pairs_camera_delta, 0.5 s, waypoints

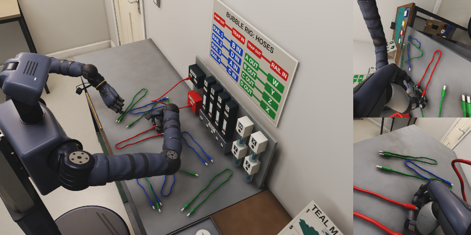R -109 52 1585, -14 74 65, -41 -64 65, 9, tips 17 30 107, 18 64 108, 7 43 73, -10 41 63, -22 39 58. L -267 -43 1484, 54 44 71, -33 -67 67, 16, tips 15 -25 124, 15 -69 125, 6 -43 74, -10 -40 66, -21 -39 60. Base. Camera 1157, 0 -71 -71

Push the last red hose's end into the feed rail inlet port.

R: position x=+1 y=+2 z=+2 grip=-6 thumb thumb_x=+0 thumb_y=+5 thumb_z=+0 index index_x=+1 index_y=-5 index_z=+0 middle middle_x=+0 middle_y=+0 middle_z=+1 ring ring_x=+0 ring_y=+0 ring_z=+2 little little_x=+0 little_y=+0 little_z=+1 | L: position x=+0 y=+0 z=+0 grip=+1 thumb thumb_x=+0 thumb_y=+2 thumb_z=-1 index index_x=+0 index_y=+0 index_z=+0 middle middle_x=+0 middle_y=+0 middle_z=-1 ring ring_x=+0 ring_y=+0 ring_z=+0 little little_x=+1 little_y=+0 little_z=-1 | base forward=+0 left=+0 turn_left=-0.1
